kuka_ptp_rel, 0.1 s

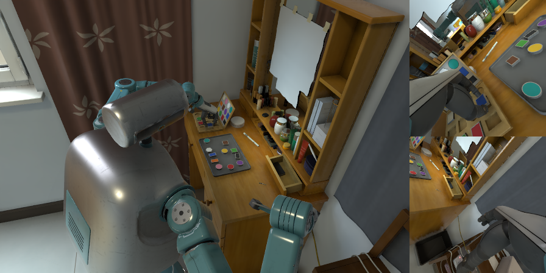R joints -40 66 111 134 102 -99 22, 332 -436 226, 0 0 -100, 100 0 0, 96, tips 15 -12 123, 21 106 124, 4 106 125. L joints 105 56 -91 97 77 -50 17, 642 255 38, 0 0 -100, -89 46 0, 12, tips 15 -29 124, 15 -66 125, 7 -45 63. Torso joints 119. Base. Camera -105 -576 877, 50 58 -64, 76 -65 0

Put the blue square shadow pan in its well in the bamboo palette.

L: PTP_REL {A1 -0.04, A2 0.00, A3 0.01, A4 -0.08, A5 0.04, A6 0.04, A7 -0.09}
L: GRIP(0.0)
